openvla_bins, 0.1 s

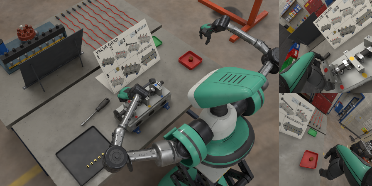R 384 -315 1682, 2 61 79, -43 -71 55, 23, tips 15 21 125, 15 73 125, 6 44 74, -10 40 66, -21 39 59. L -55 45 1495, 2 61 80, 69 56 -45, 55, tips 15 1 125, 15 -93 126, 7 -45 63, -10 -43 56, -22 -41 51. Base. Camera 1404, -2 -61 -80

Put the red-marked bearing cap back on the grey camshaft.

128 128 128 128 128 128 60 128 128 128 128 128 128 128 128 128 128 128 128 128 128 128 128 128 129 128 128 128 105 128 128 128 128 128 128 128 128 128 128 128 128 128 128 128 128 128 128
